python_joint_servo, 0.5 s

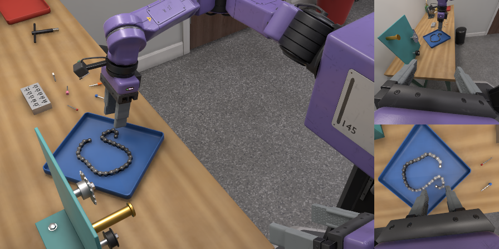R joints 128 96 58 115 52 101 -8, 448 -453 74, 24 -1 -97, -6 -100 0, 44. L joints 131 71 61 136 126 35 -67, 396 53 219, 19 -86 -47, -93 -1 -36, 94. Torso joints 687. Camera 724 232 766, -41 -58 -71, -81 58 -1
right.servo_j([2.235, 1.679, 1.015, 2.010, 0.913, 1.769, -0.143])
right.gripper.move(0.044)
left.servo_j([2.281, 1.239, 1.066, 2.368, 2.202, 0.613, -1.169])
left.gripper.move(0.094)
torso.move(0.687)

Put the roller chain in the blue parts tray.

right.servo_j([2.280, 1.966, 1.276, 2.279, 0.836, 1.769, -0.166])
left.servo_j([2.286, 1.239, 1.070, 2.366, 2.205, 0.619, -1.166])
torso.move(0.684)
